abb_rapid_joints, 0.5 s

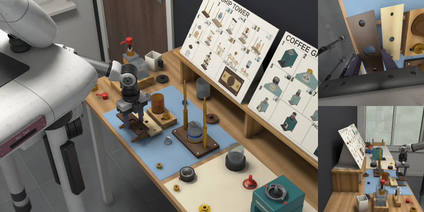R joints -70 100 109 125 92 68 52, 620 77 67, 0 0 -100, 96 -27 0, 53. Torso joints 671. Camera -439 -973 1329, 59 51 -62, 62 -78 -5
MoveAbsJ [-70.5,100.5,109.0,125.0,92.2,68.2,52.5], vmax, fine, tool0;
g_MoveTo 53.1;
Set_torso [671.3];

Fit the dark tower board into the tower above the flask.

MoveAbsJ [-61.4,107.7,93.7,123.0,77.0,77.3,45.1], vmax, fine, tool0;
g_MoveTo 43.1;
